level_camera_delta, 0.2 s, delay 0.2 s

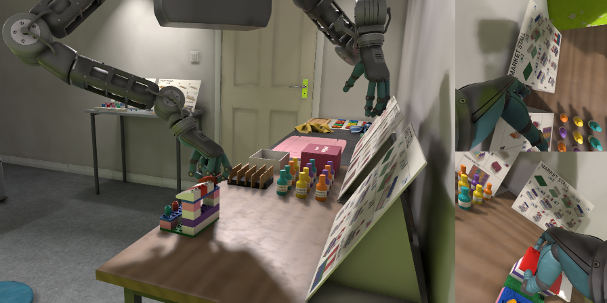R -42 289 912, 2 100 -1, 90 -2 -44, 26, tips 16 19 109, 16 75 110, 6 45 62, -10 43 56. L 348 82 999, -16 89 43, -30 -46 83, 96, tips 15 12 123, 21 -106 124, 4 -106 125, -13 -107 122. Base. Camera 390, 0 22 97, 100 -2 0

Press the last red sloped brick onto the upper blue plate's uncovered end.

R497506493505500498485t502519493i502484495m500500500r500500500 B500500500
